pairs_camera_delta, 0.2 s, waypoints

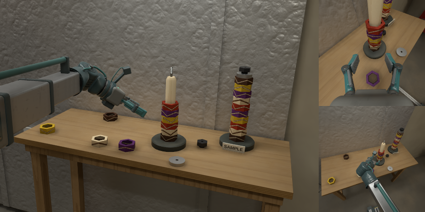R -71 12 1112, 75 47 47, 37 30 -88, 70. Camera 506, 3 -95 -31

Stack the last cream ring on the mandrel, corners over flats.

position x=-44 y=+9 z=+10 rotation rx=-0.3 ry=+11.9 rz=+3.9
